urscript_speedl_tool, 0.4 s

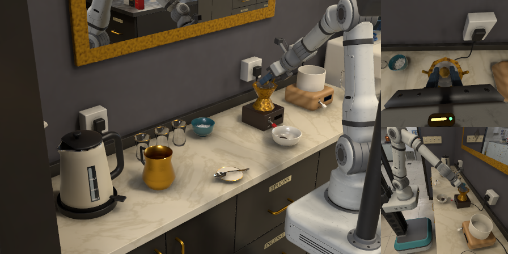R 291 730 1873, -51 71 48, 69 0 73, 27. Camera 912, 0 45 90, 100 0 0

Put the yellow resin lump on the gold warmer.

speedl(in_tool([-0.001, 0.001, 0.001, 0.00, 0.00, 0.00]), a=5)
rq_move(202)
